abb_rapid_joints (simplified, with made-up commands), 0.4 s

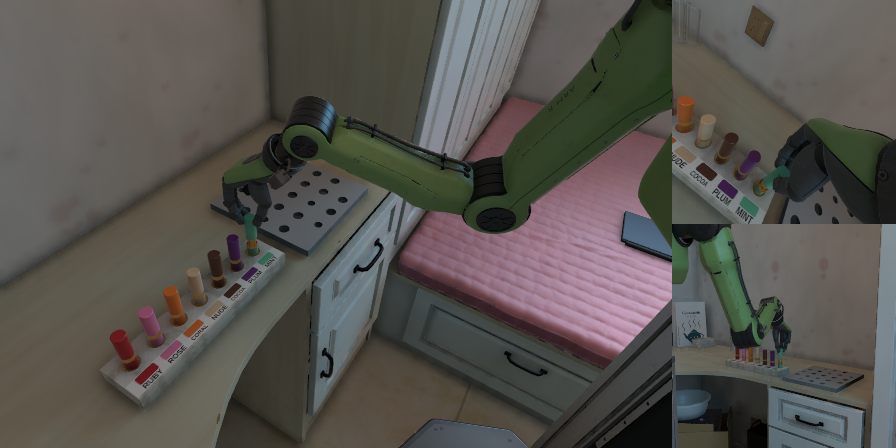R joints 13 12 98 -76 19, 552 -255 113, 0 0 -100, 95 -32 0, 11, tips 15 33 124, 24 59 125, 7 59 126, -10 42 56. Torso joints 767. Camera 370 276 601, 5 -74 -67, -99 -12 6
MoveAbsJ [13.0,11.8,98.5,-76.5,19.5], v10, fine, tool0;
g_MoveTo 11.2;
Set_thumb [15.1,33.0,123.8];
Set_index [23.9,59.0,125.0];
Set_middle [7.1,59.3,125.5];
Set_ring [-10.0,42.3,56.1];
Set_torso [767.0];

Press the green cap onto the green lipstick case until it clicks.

MoveAbsJ [12.0,11.3,94.4,-71.4,18.8], v60, fine, tool0;
g_MoveTo 0.0;
Set_thumb [16.0,51.6,117.0];
Set_index [22.1,50.0,121.8];
Set_middle [6.1,48.9,120.6];
Set_ring [-9.9,42.0,56.3];
